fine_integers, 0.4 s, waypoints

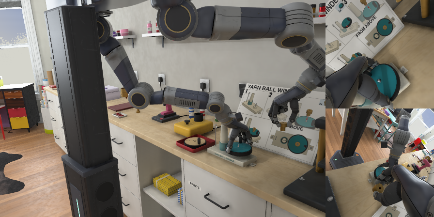R 498 -331 192, 0 0 -100, -48 88 0, 18, tips 15 31 124, 24 63 125, 6 66 125, -10 43 56, -22 42 51. L 474 -163 57, -2 0 -100, -96 27 2, 96, tips 16 14 122, 21 -105 124, 4 -104 125, -13 -99 122, -28 -97 106. Base. Camera -427 -718 522, 64 73 -26, 74 -67 -6
49767,-33060,19201,7741,-30435,0,1842,1526,3089,12381,2406,6278,12462,644,6583,12451,-1044,4331,5570,-2199,4164,5066,47383,-16350,5743,18861,-24924,-263,9600,1553,1446,12218,2120,-10506,12431,363,-10357,12513,-1268,-9899,12180,-2781,-9684,10620,0,0,0

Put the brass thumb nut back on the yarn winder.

49748,-33043,19237,7743,-30435,-2,345,1594,4515,11944,2257,5817,12388,605,5601,12037,-1019,4278,5582,-2158,4161,5066,47353,-16292,5367,18861,-24929,-259,8904,1415,-2753,12715,1883,-8214,12926,566,-8756,12615,-1179,-9401,12280,-2778,-9676,10624,12,-5,1
